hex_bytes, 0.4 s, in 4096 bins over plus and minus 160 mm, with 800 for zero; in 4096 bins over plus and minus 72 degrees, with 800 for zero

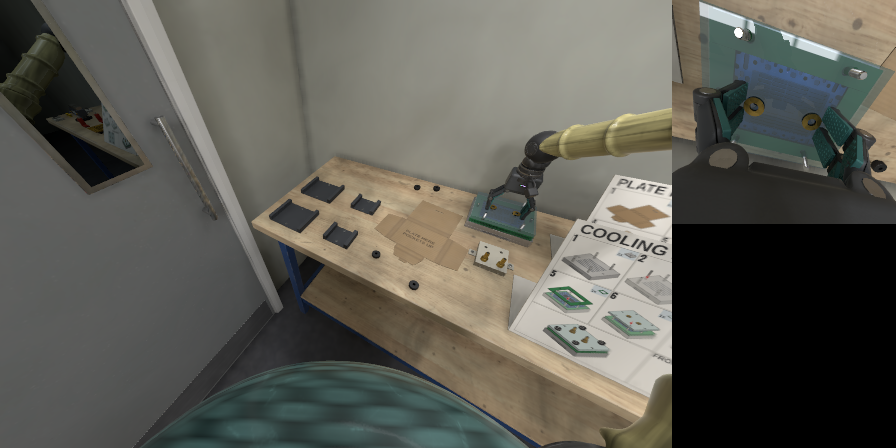R 581 533 605, 2 100 2, -84 1 54, 93. Base. Camera 599, -2 70 72, 100 3 0

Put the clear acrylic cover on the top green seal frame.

8208167F7800800800420800800800
